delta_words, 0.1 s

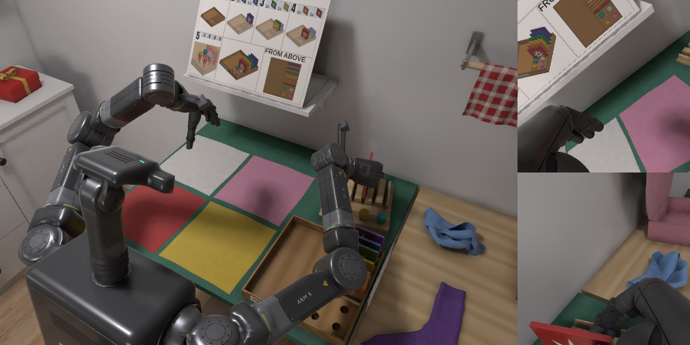R 307 826 911, 21 75 63, 95 0 -32, 2, tips 15 38 124, 23 55 125, 7 55 125, -10 42 56, -22 41 51. L -167 643 876, 0 100 0, -51 0 -86, 96, tips 15 12 123, 21 -106 124, 4 -106 125, -13 -107 122, -28 -104 102. Base. Camera 956, -2 67 74, 100 3 0

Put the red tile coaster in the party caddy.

R left 2 up 23 near 8 tipaway 0 close 2t501516494i499493497m499493497r500500500l501499501 L right 0 B500500500
